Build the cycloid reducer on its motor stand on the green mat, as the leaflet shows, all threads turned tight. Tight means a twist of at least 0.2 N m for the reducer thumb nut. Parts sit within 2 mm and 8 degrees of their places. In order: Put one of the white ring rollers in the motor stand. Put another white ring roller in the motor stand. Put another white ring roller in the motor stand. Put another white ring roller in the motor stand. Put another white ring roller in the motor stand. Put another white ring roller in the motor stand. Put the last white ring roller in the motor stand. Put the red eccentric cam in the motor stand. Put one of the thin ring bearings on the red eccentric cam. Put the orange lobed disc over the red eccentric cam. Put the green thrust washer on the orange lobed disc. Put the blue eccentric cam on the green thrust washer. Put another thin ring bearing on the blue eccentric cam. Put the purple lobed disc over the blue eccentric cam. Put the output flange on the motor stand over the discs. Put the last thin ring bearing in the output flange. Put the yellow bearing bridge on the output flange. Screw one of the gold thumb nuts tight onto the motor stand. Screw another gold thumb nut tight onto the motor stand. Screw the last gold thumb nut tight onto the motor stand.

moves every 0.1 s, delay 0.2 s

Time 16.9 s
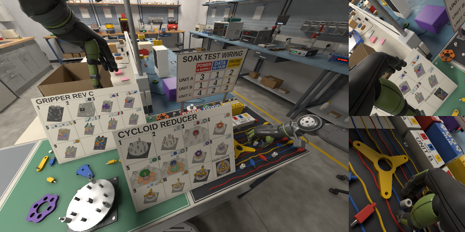C542 R606628339500600500424500565027t515526625i524568625m506567625r490540566l479539559e632563253 L449537334500600499500499400096t515512623i521394624m504394625r487393622l472396602e390522276 E500541

Rt500505500i500495500m500495500
Rt499506500i500494500m500495500
Rt499507499i500494500m500495500
Rt499508499i500494500m500495500
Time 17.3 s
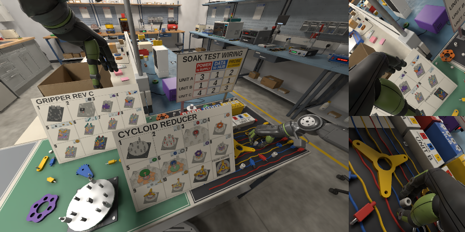C542 R607628340500600500424500565016t516530625i524560626m506561625r490540566l479539559e632563253 L449537334500600499500499400096t515512623i521394624m504394625r487393622l472396602e389522276 E500541

Rt500506499i500494500m500495500
Ri499498499m500499499
R499501499t501509497i499497498m500498498r500500499l500500499
Rt501512496i498496497m500497497r500500497l500500497
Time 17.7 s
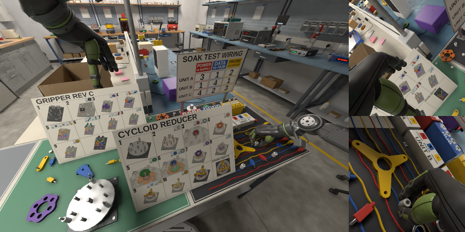C542 R607627340500600500424500565008t515533625i524555626m506556626r490540566l479539559e632563253 L449537334500600499500499400096t515512623i521394624m504394625r487393622l472396602e390522276 E500541

hold
Rt501511497i499494498m500495498r500500497
Rr500500497l501500498
R499498499
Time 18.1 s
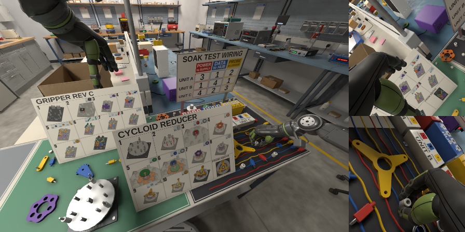C542 R607628340500600500424500565007t515534625i524556625m506556625r490540564l479539557e632563253 L449537334500600499500499400096t515512623i521394624m504394625r487393622l472396602e389522276 E500541

R499490499r500500497l501501498
R499479500t502511497r500500497l500500498
R499469499
R499462499r500501497l500500498
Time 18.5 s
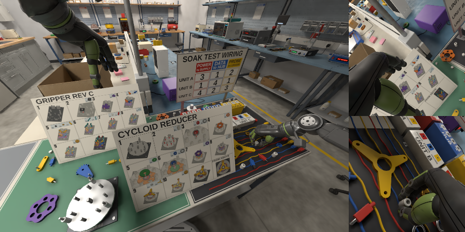C542 R606626340500600500424500565007t515534625i525555625m506556625r491540561l479540555e632563253 L449537334500600499500499400096t515512623i521394624m504394625r487393622l472396602e389522276 E500541

R499460499
R499460500
R499461500i498494498r499501499l500501499
R499461500
